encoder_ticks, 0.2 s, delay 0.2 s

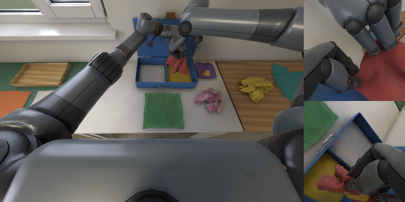R joints 87 64 -83 107 90 -66 -30, 595 -157 235, 22 -48 -85, 10 88 -47, 2, tips 15 33 125, 24 51 125, 6 52 125, -13 49 122. L joints 73 4 -33 16 -68 61 77, 698 -152 234, 22 -48 -85, 11 88 -47, 2, tips 16 -36 124, 24 -54 126, 6 -55 126, -13 -47 120. Torso joints 671. Base. Head 0 63. Camera 114 0 625, 45 0 -89, 0 -100 0
3034,2775,1103,3264,3069,1297,1708,2,15,33,125,24,51,125,6,52,125,-13,49,122,2879,2089,1670,2234,1273,2747,2928,2,16,-36,124,24,-54,126,6,-55,126,-13,-47,120,671,0,0,2048,2047,2764

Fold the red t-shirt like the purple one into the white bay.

3026,2785,1094,3270,3052,1296,1710,0,21,70,108,22,31,116,6,41,119,-12,43,119,2913,2044,1687,2135,1303,2747,2861,0,21,-71,108,22,-31,116,6,-43,120,-12,-47,120,671,0,0,2048,2047,2764
